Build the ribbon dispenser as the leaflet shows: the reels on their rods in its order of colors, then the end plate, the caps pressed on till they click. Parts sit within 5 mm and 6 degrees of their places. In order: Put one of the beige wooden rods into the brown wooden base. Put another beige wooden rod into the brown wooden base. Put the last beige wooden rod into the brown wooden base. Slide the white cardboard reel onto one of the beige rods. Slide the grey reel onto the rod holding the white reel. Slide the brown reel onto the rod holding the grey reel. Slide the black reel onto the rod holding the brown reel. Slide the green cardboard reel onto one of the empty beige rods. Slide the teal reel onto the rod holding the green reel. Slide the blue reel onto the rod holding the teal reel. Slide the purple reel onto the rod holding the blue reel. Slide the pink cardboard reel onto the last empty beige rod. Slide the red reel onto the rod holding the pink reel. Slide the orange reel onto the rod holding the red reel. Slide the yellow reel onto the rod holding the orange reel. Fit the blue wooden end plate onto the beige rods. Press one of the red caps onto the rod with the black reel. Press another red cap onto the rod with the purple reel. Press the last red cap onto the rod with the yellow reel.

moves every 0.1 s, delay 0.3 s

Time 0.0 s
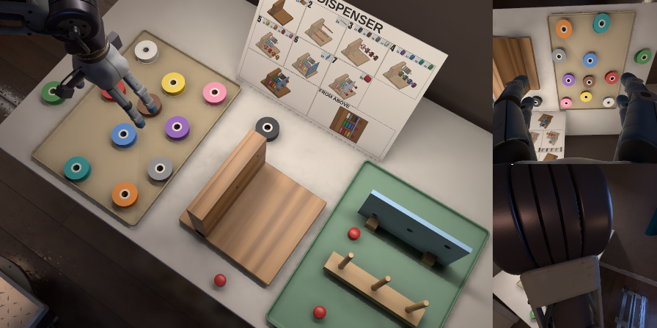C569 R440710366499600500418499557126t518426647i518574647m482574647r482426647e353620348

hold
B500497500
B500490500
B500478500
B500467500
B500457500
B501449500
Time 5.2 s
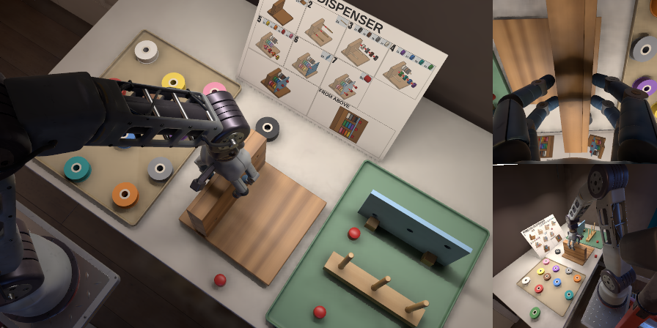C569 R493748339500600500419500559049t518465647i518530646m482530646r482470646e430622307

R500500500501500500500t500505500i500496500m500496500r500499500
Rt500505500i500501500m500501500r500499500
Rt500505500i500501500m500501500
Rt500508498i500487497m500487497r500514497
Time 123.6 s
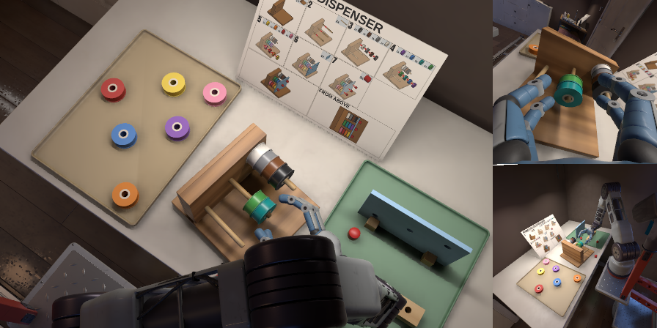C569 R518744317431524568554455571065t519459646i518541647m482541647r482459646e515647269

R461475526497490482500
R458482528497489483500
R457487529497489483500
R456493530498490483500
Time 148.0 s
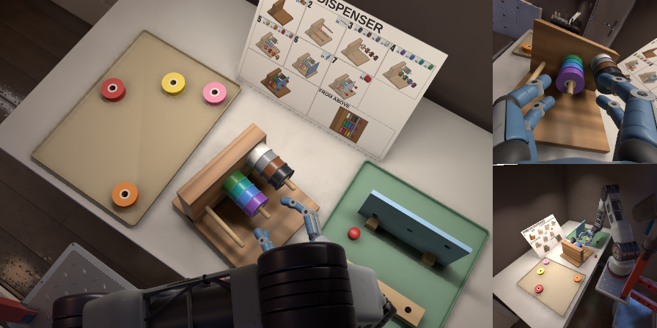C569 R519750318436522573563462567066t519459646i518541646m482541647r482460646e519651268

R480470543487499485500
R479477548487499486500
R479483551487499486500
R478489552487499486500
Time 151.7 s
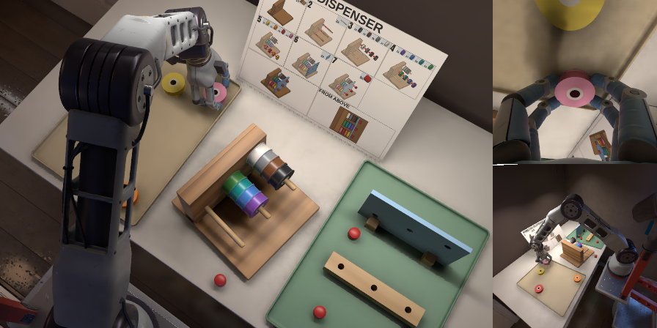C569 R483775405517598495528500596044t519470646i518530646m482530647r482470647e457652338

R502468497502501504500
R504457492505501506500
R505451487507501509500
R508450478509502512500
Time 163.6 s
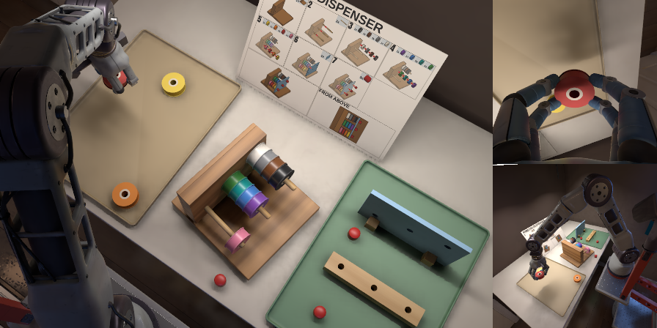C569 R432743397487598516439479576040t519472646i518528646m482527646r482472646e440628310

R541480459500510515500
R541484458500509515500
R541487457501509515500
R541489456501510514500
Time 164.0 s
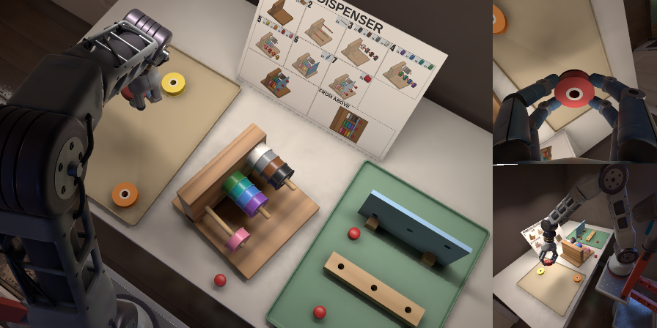C569 R446733383471593521454467582040t519472646i518528646m482527646r482472646e447622297

R542492456500510514500
R541495456500509515500
R541498455501509515500
R540500454501509515500
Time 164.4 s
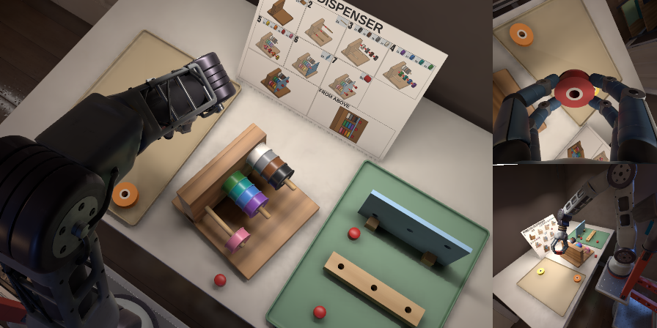C569 R462728366455585528474457587040t519472646i518528646m482527646r482472646e452619284

R540502454500509515500
R540505455500509515500
R539508454501509515500
R539511454501509515500
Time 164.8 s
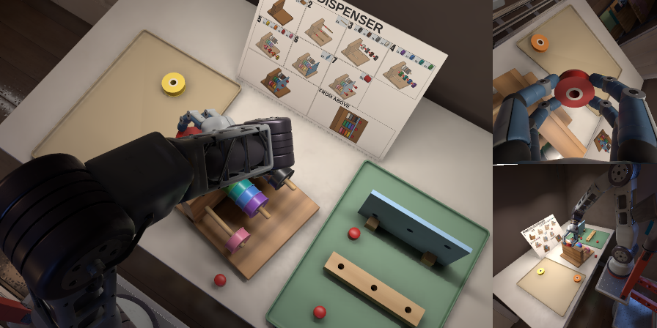C569 R479726348442572537495452588040t519472646i518528646m482527646r482472646e460619279

R538513453500509515500
R537517454500509515500
R535521454500509515500
R533525455500509515500
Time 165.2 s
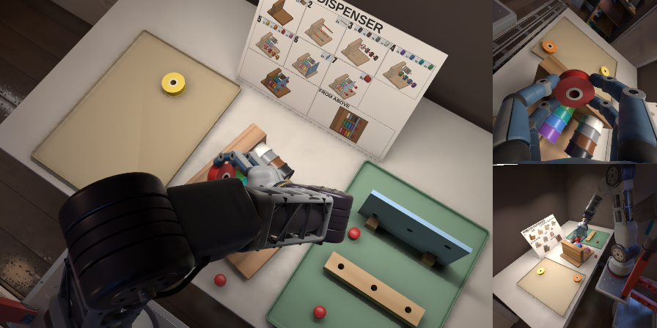C569 R495728329433558547518451585040t519472646i518528646m482527646r482472646e475622276

R530530456501509516500
R527536458501509516500
R522542461501509515500
R516546466500509515500
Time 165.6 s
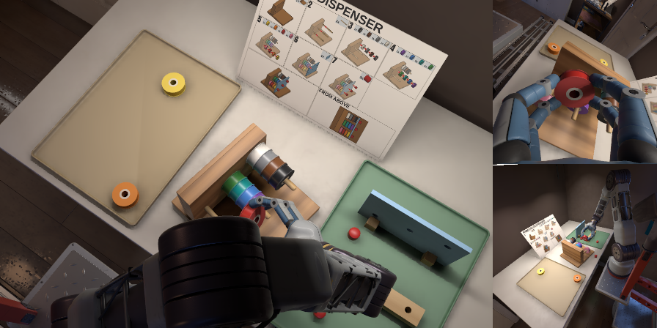C569 R509736311430542558540456581040t519472646i518528646m482527646r482472646e496632269

R509548473501508514500
R503546480501508512500
R499535488500506509500
R497522494500503506500
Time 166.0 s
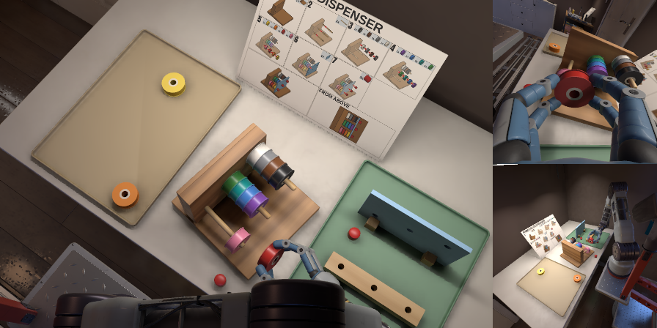C569 R518756295431523569561467572040t519472646i518528646m482527646r482472646e523655254

R498510498500501502500
hold
R500500500
hold
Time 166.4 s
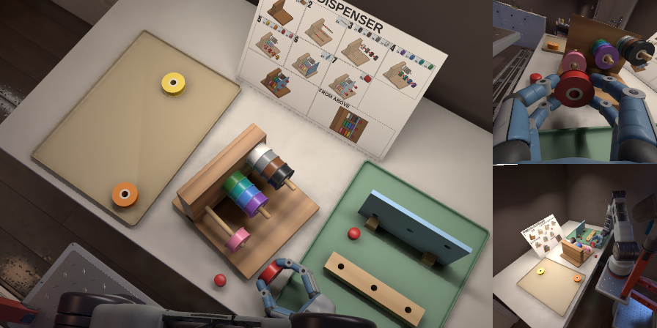C569 R518766291433516573568473568040t519472646i518528646m482527646r482472646e530667249

R499500501
R496500504
R492499509500500501500
R485499517501499501500t499513496m501483495r501520494
R478499522501499501500
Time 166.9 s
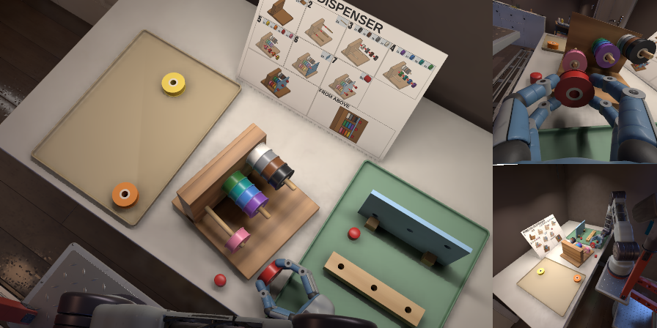C569 R517766292434516573568472568040t519472646i518528646m482527646r482472646e530666249

R478499522501499501500
R481498519501500501500
R485499516
R486499513
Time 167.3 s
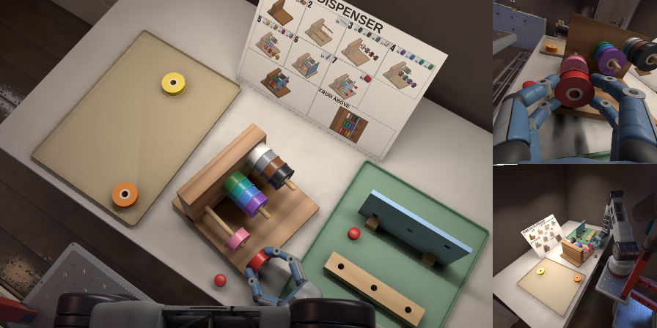C569 R510765299433515572567473569040t519472646i518528646m482527646r482472646e530665254

R488500512
R488500511
R491500509
R494499505
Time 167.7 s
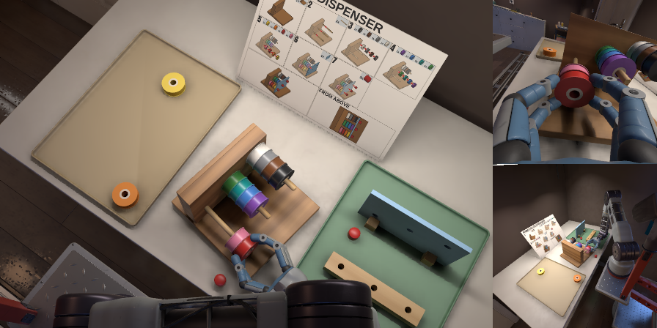C569 R503765306433514573568472568040t519472646i518528646m482527646r482472646e529664260

R498500503
hold
R500500500
hold
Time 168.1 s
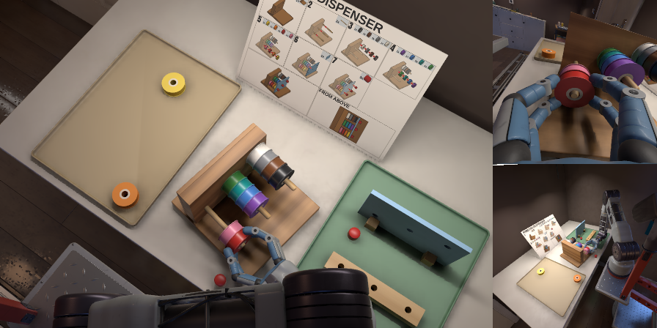C569 R501765308433514573568472568040t519472646i518528646m482527646r482472646e529664262

hold
hold
hold
hold
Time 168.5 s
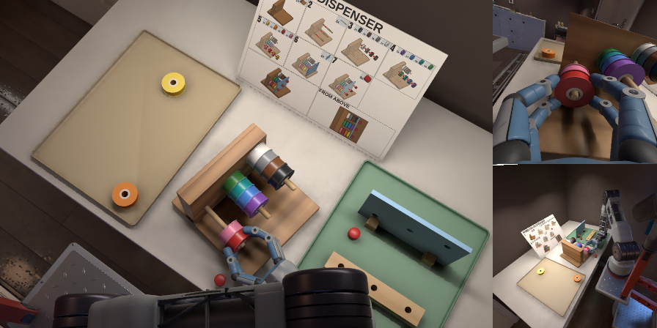C569 R501765308433514573568472568040t519472646i518528646m482527646r482472646e529664262

Rt500511497i501484496m501485497r501517496
Rt500505499i500493499m500494499r500507499
R501500499t500499500i500500501m500499500r500499500
Ri500500499m500500499
Rt500499500i500500499m500500499
Ri500501500m500501500r500500499
Rt500498500i500502500m500502500r500498500
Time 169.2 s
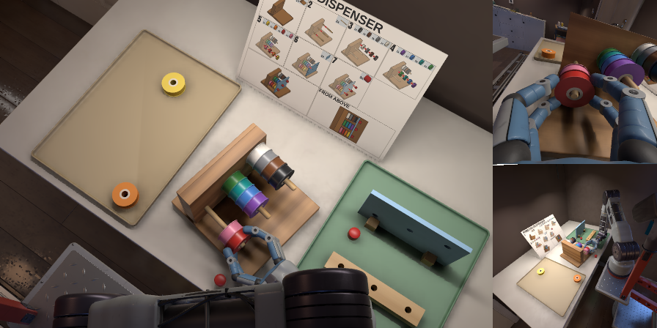C569 R501765308433514573568473568043t519470646i518529647m482528646r482470646e529664262

Rt500494500i500507500m500507500r500494500
R502500498t499490500i500510500m500512500r500490500
R505500495i500509500r500491500
R511496492498500500500m500506500
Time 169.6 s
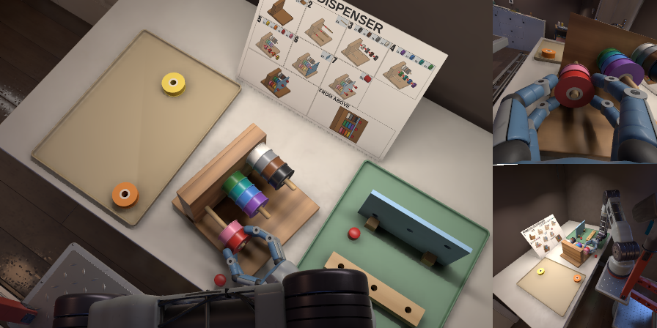C569 R501765308433514573568473568048t519467646i518532646m482531646r482468646e529664262

R515489490496502500500
R518476492493504499500
R518464496489506498500
R514454503486508497500
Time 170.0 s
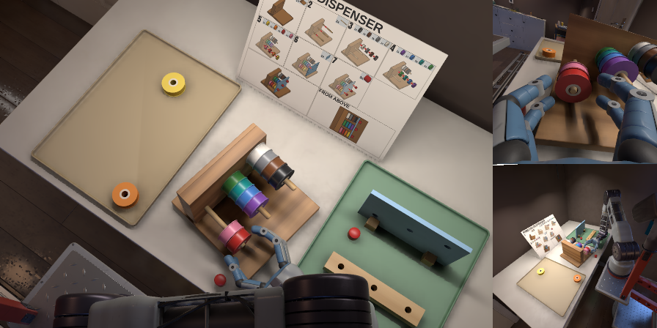C569 R504764306433515572568474569064t518459646i518540646m482541646r482460646e529663261

R510449508484509497500
R505448512484510497500
R500448516484510497500
R492451520484510497500
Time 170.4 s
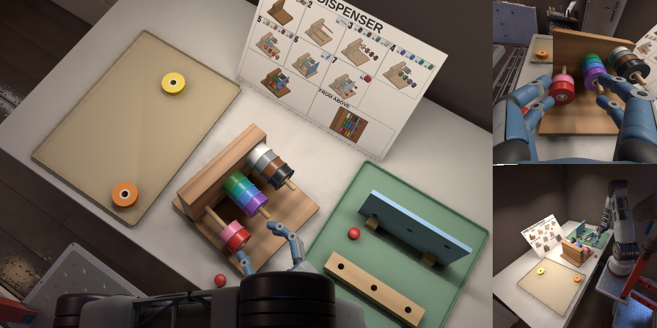C569 R510749305441529575574483565065t518459646i518540646m482541646r482459646e515647258

R485454524484510498500
R477460527484510498500
R471465530483509497500
R465473531483509497500
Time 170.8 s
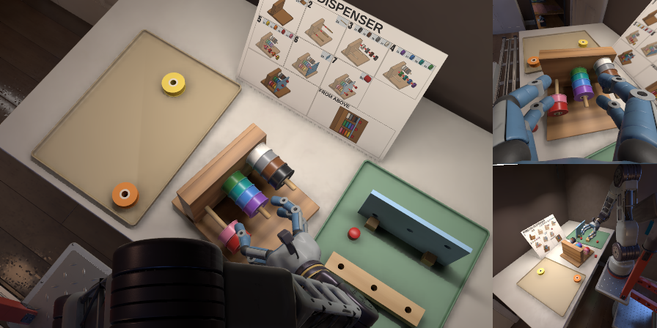C569 R509729312453550573582494557065t518459646i518540646m482541646r482459646e486625262

R461480531484510497500
R457489530484510498500
R455495528484510498500
R454502527484510497500
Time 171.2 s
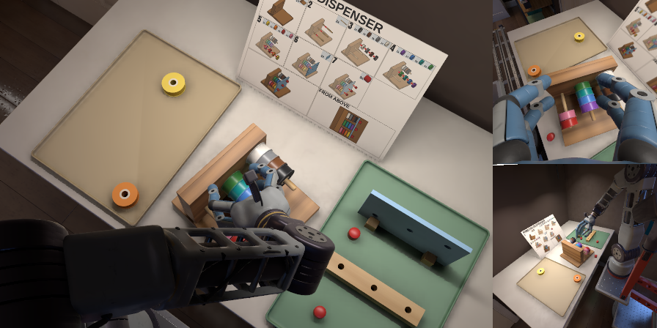C569 R497716324464569563589504546065t518459646i518540646m482541646r482459646e452616263

R453506525485510497500
R454512522485509498500
R456516520485509498500
R457521517485509498500
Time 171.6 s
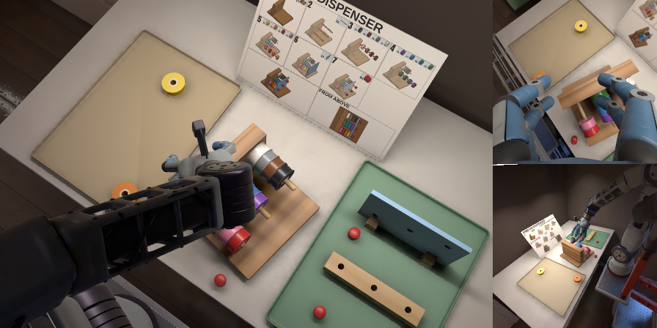C569 R478716335476583549594509532065t518459646i518540646m482541646r482459646e432615254

R458525515485509498500
R459530511485509498500
R460534508485510498500
R463538504485510498500
